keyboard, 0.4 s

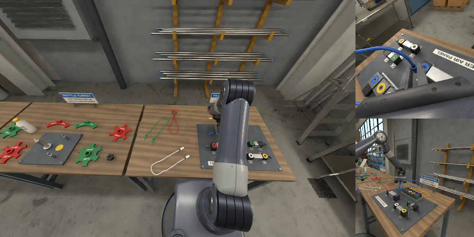R 367 664 403, 61 57 -55, -67 -1 -74, 13. Base. Head 4 50. Camera 767, 0 77 64, 100 0 0

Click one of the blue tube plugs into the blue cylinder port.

> a2 f10 s25 k1 l1 x13
